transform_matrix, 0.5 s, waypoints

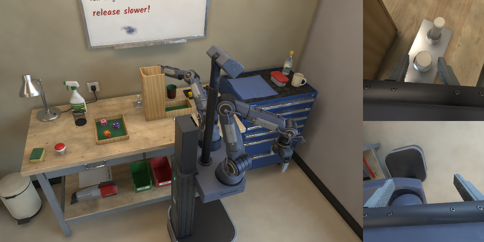R 249 -269 394, 0 0 -100, -13 -99 0, 110. L -208 754 234, -54 -18 -82, -30 95 0, 52. Base. Camera -556 -1009 1435, 26 73 -63, 95 -32 3
right matrix: 0.991 -0.130 0.001 0.249 -0.130 -0.991 -0.001 -0.269 0.001 0.001 -1.000 0.394; gripper: 0.110
left matrix: -0.785 -0.303 -0.541 -0.208 -0.247 0.953 -0.176 0.754 0.569 -0.005 -0.823 0.234; gripper: 0.052
base: 0.000 0.000 0.000

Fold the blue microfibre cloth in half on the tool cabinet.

right matrix: 0.997 0.073 0.001 0.249 0.073 -0.997 -0.002 -0.269 0.001 0.002 -1.000 0.393; gripper: 0.095
left matrix: -0.819 -0.230 -0.526 -0.166 -0.193 0.973 -0.125 0.756 0.541 0.000 -0.841 0.312
